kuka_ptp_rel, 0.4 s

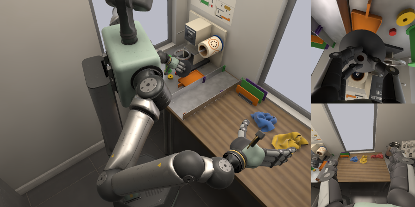R joints 110 136 -67 118 -58 41 171, 321 -552 673, 90 32 -29, 33 -94 -3, 126, tips 0 -75 145, 23 74 147, 0 74 147, -23 74 147. L joints 28 77 -87 118 19 -46 8, 460 392 165, 69 13 -71, -34 93 -17, 27, tips 0 17 143, 23 -10 144, 0 -27 148, -23 -6 142. Torso joints 941. Base. Camera -100 -846 1317, 18 64 -75, 95 -32 -4

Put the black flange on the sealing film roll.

L: PTP_REL {A1 -4.05, A2 -6.91, A3 -1.88, A4 -7.30, A5 28.17, A6 5.87, A7 -16.22}
L: GRIP(12.0)
L: SET_thumb({thumb_x 0.0, thumb_y 1.1, thumb_z 1.0})
L: SET_index({index_x 0.0, index_y -0.9, index_z 1.1})
L: SET_middle({middle_x 0.0, middle_y -1.0, middle_z 0.3})
L: SET_ring({ring_x 0.0, ring_y -0.5, ring_z 1.0})
